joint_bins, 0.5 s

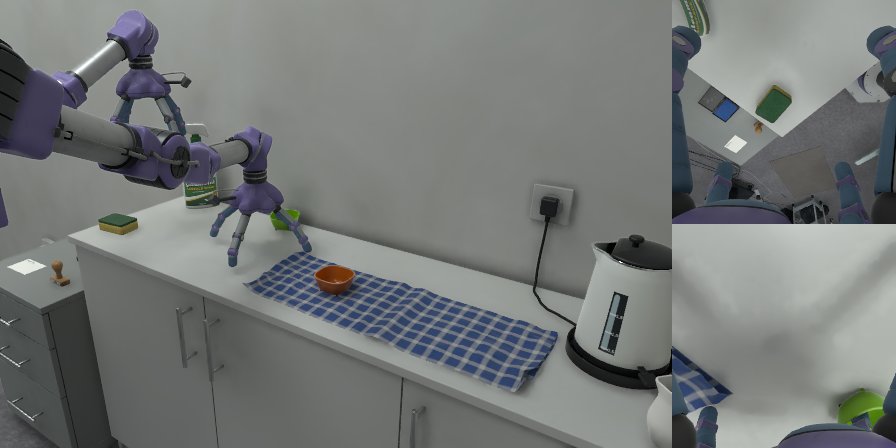R joints 58 -9 26 26 -99 33, 768 -135 14, 3 1 -100, 99 10 3, 195, tips 0 -137 159, 138 0 162, 0 138 162, -138 0 162. L joints 64 -6 54 71 -164 159, 753 194 273, 0 0 -100, -16 -99 0, 195, tips 0 110 179, 110 0 179, 0 -110 179, -110 0 179. Camera -331 -893 600, 84 41 -37, 44 -90 0

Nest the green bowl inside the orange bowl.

91 126 196 146 77 148 255 128 128 128 128 128 128 128 128 128 128 128 128 128 128 128 128 128 128 255 128 128 128 128 128 128 128 128 128 128 128 128
